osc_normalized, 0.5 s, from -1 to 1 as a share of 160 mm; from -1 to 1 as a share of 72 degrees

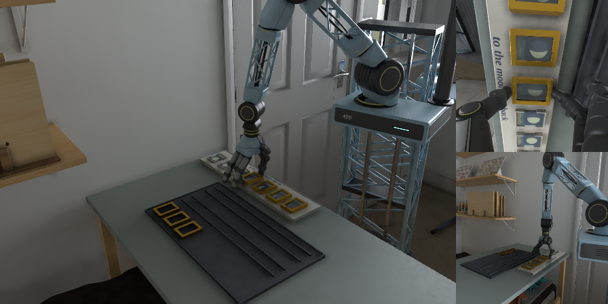R 422 -328 45, -1 -3 -100, 97 -26 0, 76, tips 0 -52 176, 30 105 171, 0 48 178, -30 106 171. Base. Camera 1634 594 882, -68 -59 -43, -64 77 -3

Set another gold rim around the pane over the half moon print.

[0.002, -0.002, -0.009, 0.000, 0.000, 0.000, 0.19, 0.000, 0.000, 0.000, 0.000, 0.000, 0.000, 0.000, 0.007, 0.002, 0.000, 0.000, 0.000, 0.000, 0.000, 0.000]
